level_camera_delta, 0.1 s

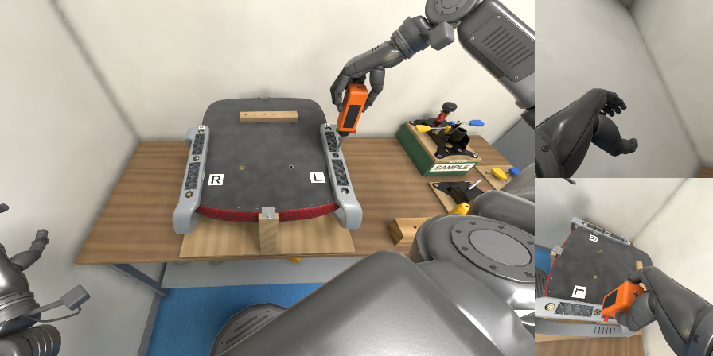R 202 276 455, -1 100 -5, -94 1 34, 36, tips 9 21 123, 25 69 125, 8 73 125, -10 44 56, -22 42 51. L -464 357 185, -40 29 87, 35 93 -15, 60, tips 15 -9 124, 21 -84 125, 4 -84 125, -13 -85 121, -28 -87 109. Base. Head -29 50. Camera 710, 0 77 64, 100 0 0

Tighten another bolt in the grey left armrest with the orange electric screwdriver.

R500500501501502500486t515533490i497486496m498482494r500500499l500500500 L500500500500500500499t501499500i500500500m500499499 B500500500 E500500
